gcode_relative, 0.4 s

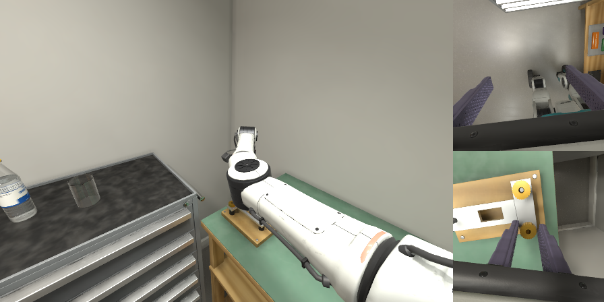R 568 -509 74, 0 0 -100, 95 -31 0, 34. L 409 163 319, 0 0 -100, 0 -100 0, 128. Base. Head -40 25. Camera 141 -59 560, 70 -58 -42, -64 -77 0

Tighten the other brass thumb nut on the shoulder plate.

T1 G91 G1 X-0.5 Y-0.5 Z-0.2 A-0.1 B-0.1 C41.1 S33.9
